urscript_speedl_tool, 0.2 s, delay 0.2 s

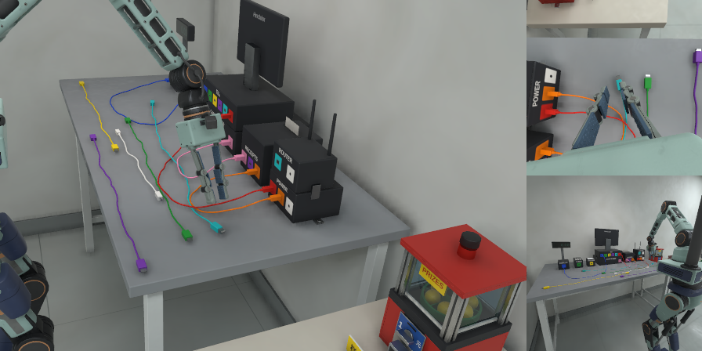R -63 608 1075, 30 90 -32, -73 0 -68, 26. Base. Camera 1547, 4 46 89, 100 -8 0

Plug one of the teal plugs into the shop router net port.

speedl(in_tool([-0.010, -0.001, 0.025, 0.00, 0.00, 0.00]), a=5)
rq_move(207)
set_base([0.000, 0.000, 0.00])
